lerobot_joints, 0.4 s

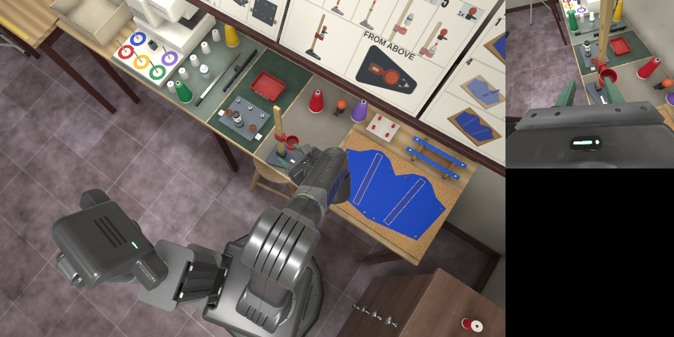R joints -79 23 105 68 53 66, 1 424 248, -67 43 -61, 52 85 2, 54. Torso joints 474. Base. Camera 118 81 1255, -20 25 -95, 94 31 -11
{"j1.pos": -78.7, "j2.pos": 22.9, "j3.pos": 104.8, "j4.pos": 67.7, "j5.pos": 53.3, "j6.pos": 65.6, "grip.pos": 49, "t1.pos": 474.5, "forward.pos": 0.0, "left.pos": 0.0, "turn_left.pos": 0.0}

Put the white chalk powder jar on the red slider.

{"j1.pos": -95.1, "j2.pos": 21.5, "j3.pos": 106.0, "j4.pos": 72.8, "j5.pos": 40.7, "j6.pos": 72.2, "grip.pos": 54, "t1.pos": 474.4, "forward.pos": 0.2, "left.pos": 0.1, "turn_left.pos": 0.0}
